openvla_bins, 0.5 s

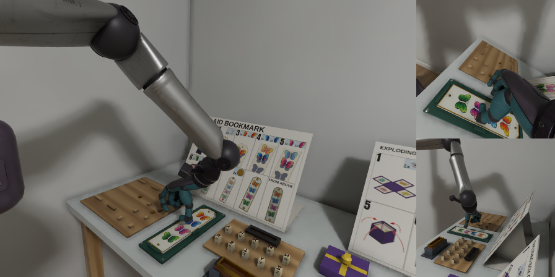R -95 217 647, -19 97 12, -77 -22 59, 29, tips 16 17 108, 16 78 110, 6 44 74, -10 41 66, -21 39 59. Base. Camera 423, 4 -96 -26

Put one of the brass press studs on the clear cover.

110 122 145 141 128 121 48 128 129 128 130 120 128 128 128 128 128 127 128 128 128 127 128 128 128
